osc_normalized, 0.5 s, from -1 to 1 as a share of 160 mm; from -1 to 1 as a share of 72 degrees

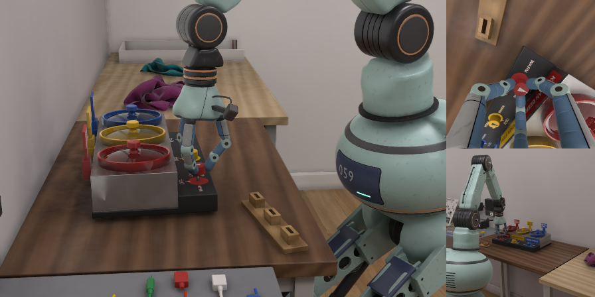R 404 0 74, 5 3 -100, 95 -31 4, 22, tips 0 -18 146, 17 10 146, -16 9 146. Base. Camera 833 955 456, -43 -85 -32, -89 45 0

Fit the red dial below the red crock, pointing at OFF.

[-0.005, -0.008, -0.036, -0.010, -0.021, -0.012, 0.90, 0.000, 0.000, 0.000, 0.000, 0.000, 0.000, 0.000, 0.000, 0.000, 0.000, 0.000, 0.000]
